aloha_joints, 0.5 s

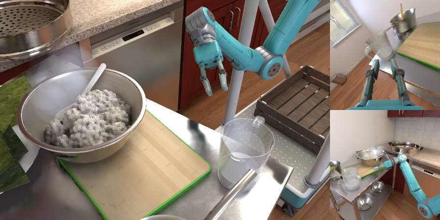R joints 15 18 116 64 -89 -17, 901 54 1017, 54 78 -31, 66 -62 -43, 30. Camera 1488 477 1580, -51 -54 -68, -74 68 2
[0.265, 0.310, 2.018, 1.116, -1.549, -0.292, 0.31]

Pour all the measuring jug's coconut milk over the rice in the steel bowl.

[0.183, 0.422, 1.852, 1.244, -1.784, -0.815, 0.31]
